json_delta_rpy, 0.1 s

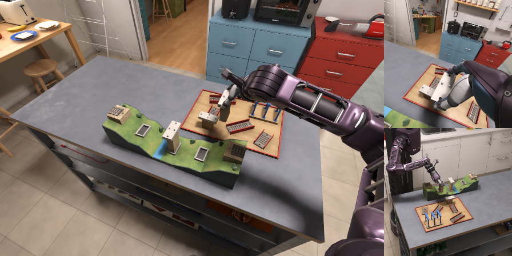R 544 -223 220, 29 37 -88, 81 -59 2, 71, tips 12 0 105, 20 84 106, 5 83 106, -9 36 47, -18 35 43. Base. Head -12 49. Camera 127 -20 603, 64 -14 -76, -21 -98 0

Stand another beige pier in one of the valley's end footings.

{"arm": {"position": {"x": -14.6, "y": 18.1, "z": -1.6}, "rotation": {"roll": 0.2, "pitch": -0.2, "yaw": 0.2}, "grip": 0.70}}
